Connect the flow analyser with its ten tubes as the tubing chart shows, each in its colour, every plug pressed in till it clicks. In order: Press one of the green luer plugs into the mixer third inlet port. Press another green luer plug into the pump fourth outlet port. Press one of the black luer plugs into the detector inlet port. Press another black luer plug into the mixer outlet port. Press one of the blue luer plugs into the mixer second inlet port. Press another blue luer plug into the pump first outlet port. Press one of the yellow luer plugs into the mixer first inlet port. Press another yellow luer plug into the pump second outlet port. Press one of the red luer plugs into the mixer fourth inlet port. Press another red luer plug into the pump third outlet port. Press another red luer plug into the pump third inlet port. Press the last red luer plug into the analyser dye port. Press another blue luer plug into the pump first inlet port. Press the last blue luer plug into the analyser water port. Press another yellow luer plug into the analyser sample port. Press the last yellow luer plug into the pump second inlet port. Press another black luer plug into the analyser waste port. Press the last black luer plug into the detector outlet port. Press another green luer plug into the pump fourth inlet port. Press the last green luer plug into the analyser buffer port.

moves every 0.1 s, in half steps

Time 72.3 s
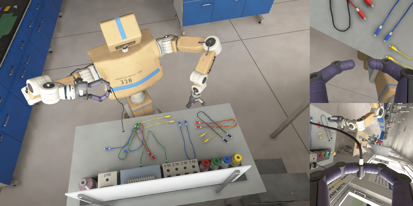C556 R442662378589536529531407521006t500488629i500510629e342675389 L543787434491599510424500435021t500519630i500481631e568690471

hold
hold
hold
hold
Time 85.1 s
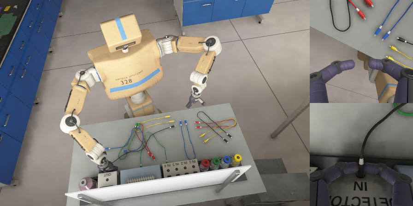C556 R402820330501600491599500515008t500487629i500512630e371716369 L543787435491599510424500435021t500519630i500481631e568690471

Rt500495500i500504500
Rt500493500i500507500
Ri500508500
R499494504t500498501i500505501
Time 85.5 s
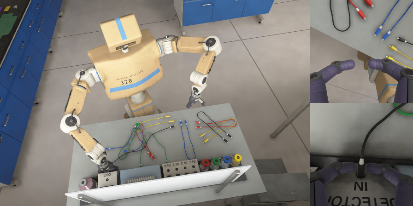C556 R402820330501600491599500515021t500480629i500518630e371716369 L543787434491599510424500435021t500519630i500481631e568690471

R499480517i500501501
R498464529i500499500
R495458535i500499500e476466504
R494454539
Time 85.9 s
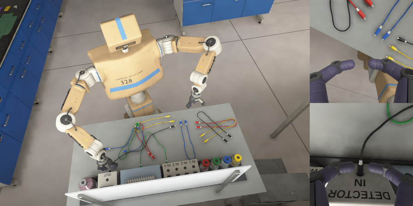C556 R402814335501600491599500515022t500480630i500519631e366712369 L543787434491599510424500435021t500519630i500481631e568690471

R494444552503492500500
R499436566503480500500
R521442576503468500500
R552456582503458500500
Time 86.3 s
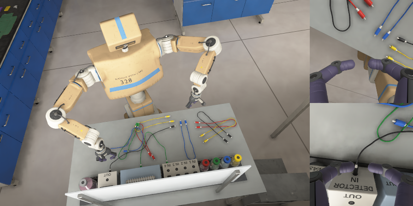C556 R403802348503600491596500528022t500480630i500519631e358704372 L543787434491599510424500435021t500519630i500481631e568689471

R583480576503446500500
R603500572503434500500e586492482
R610510567503428500500
R608508566501426498500
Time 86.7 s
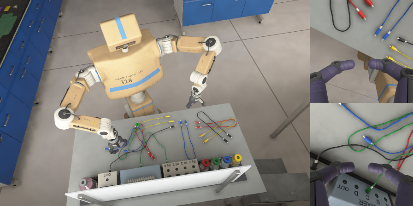C556 R423801363506600495573499568022t500480630i500519631e374702369 L544787434491599510424500435021t500519630i500481631e568690471

R609508569501426496500
R609510569501426496500
R610510570499428494500
R610510570498432493500e607506524
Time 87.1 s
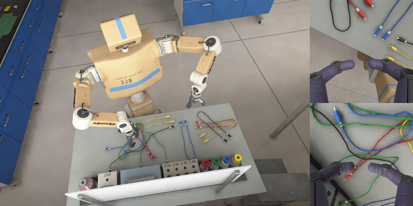C556 R448804378510600500526498597022t500480630i500519631e396705370 L544787435491599510424500436021t500519630i500481631e568690471

R605508564497442495500
R598508560497452495500
R581506552498464496500
R558504539498478496500
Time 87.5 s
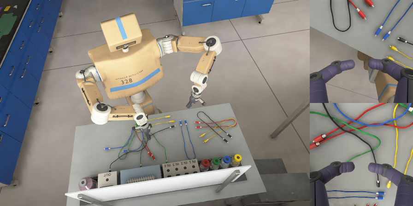C556 R469806392512599502489499599022t500480630i500519631e417707378 L544787435491599510424500435021t500519630i500481631e568690471

R528500520498490496500
R506498505500498497500
hold
hold
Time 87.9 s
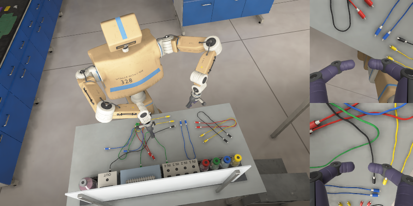C556 R473806394514599502484500599022t500480630i500519631e420707380 L544787435491599510424500435021t500519630i500481631e568689471

R496498502
hold
B500504504
B500516515
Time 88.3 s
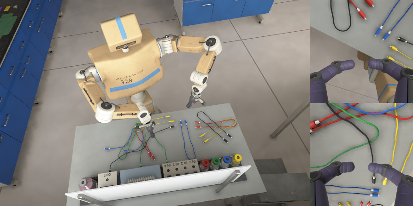C556 R474806394514599502484500599022t500480630i500519631e421707380 L544787435491599510424500435021t500519630i500481631e569690472

B500531529
B500542539
B499547544
B499544541
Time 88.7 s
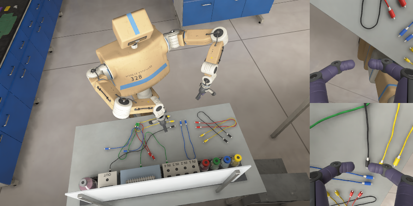C556 R498806406513599504474500596022t500480630i500519631e446707386 L564787455490599509431499427021t500519630i500481631e583690494

B500534532
B500519517
hold
hold
